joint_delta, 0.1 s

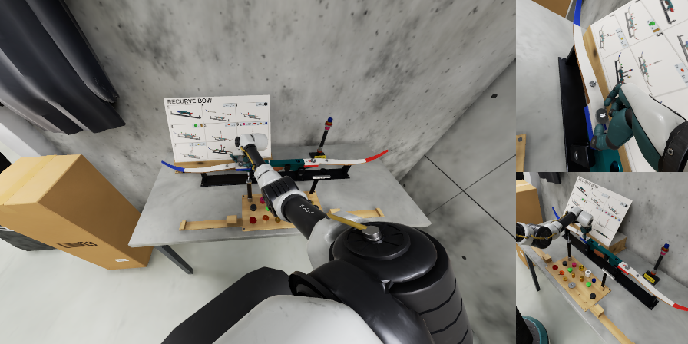R joints 45 15 46 29 -59 -37, 647 -342 109, 3 -5 -100, 93 36 1, 25, tips 16 19 106, 16 74 107, 6 44 73, -10 40 64, -22 40 57. Torso joints 442. Base. Head -34 47. Camera 58 -49 756, 56 -38 -73, -57 -82 0

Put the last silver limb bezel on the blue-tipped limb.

R498501512498489505491t501508498i501492498m500500499r500500500l501500501 B500500500
